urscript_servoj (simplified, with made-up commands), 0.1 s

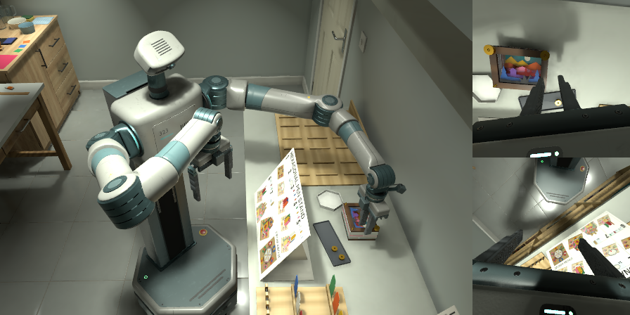R joints 112 22 -83 132 -64 87 -69, 359 -45 337, 0 0 -100, 0 100 0, 128. L joints 85 37 -94 66 89 -82 -93, 743 342 100, 1 0 -100, 85 -53 0, 31. Torso joints 744. Base. Camera 1036 -586 1227, -54 52 -67, 71 71 -3
right: servoj([1.9631, 0.3858, -1.4466, 2.3102, -1.1219, 1.5237, -1.2052])
right: rq_move(0)
left: servoj([1.4856, 0.6536, -1.6330, 1.1577, 1.5487, -1.4310, -1.6182])
left: rq_move(192)
set_torso([0.744])
set_base([0.000, 0.000, 0.0000])

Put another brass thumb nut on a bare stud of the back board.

right: servoj([1.9645, 0.3857, -1.4455, 2.3092, -1.1197, 1.5246, -1.2058])
left: servoj([1.4806, 0.6507, -1.6368, 1.2459, 1.5418, -1.4327, -0.9945])
set_torso([0.743])
set_base([0.000, 0.000, -0.0001])
